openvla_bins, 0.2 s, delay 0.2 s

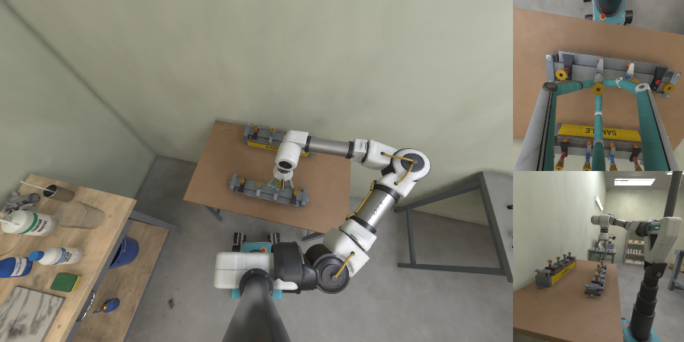R 111 70 926, 0 42 91, -81 -53 24, 21, tips 0 -16 199, 13 8 199, -16 9 199. Base. Camera 1031, 0 -41 -91

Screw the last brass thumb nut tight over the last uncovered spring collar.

127 132 135 128 128 128 9 128 128 128 128 128 128 128 128 128 128 128 128
